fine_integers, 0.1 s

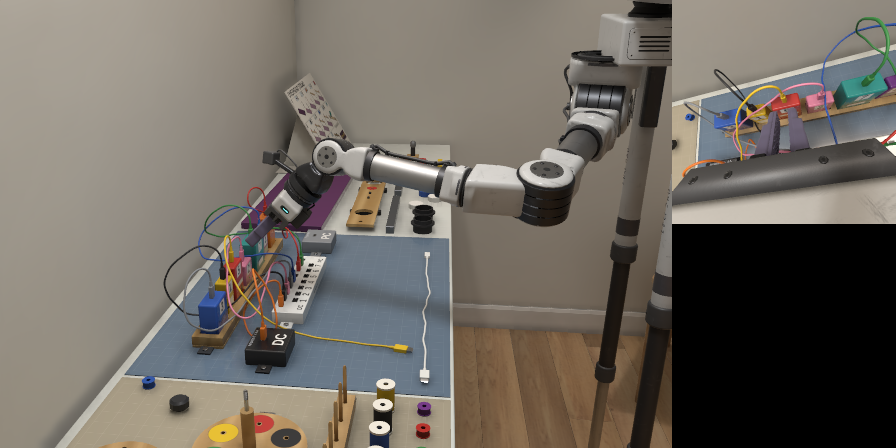R 895 248 907, 70 0 -71, -1 -100 -1, 13. Base. Camera 552 1435 1381, 15 -93 -34, -99 -15 -2
89462,24844,90730,-29004,210,-11861,1320,0,0,0

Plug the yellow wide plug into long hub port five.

85709,25661,93519,-29835,852,-8994,1320,-14,-22,0
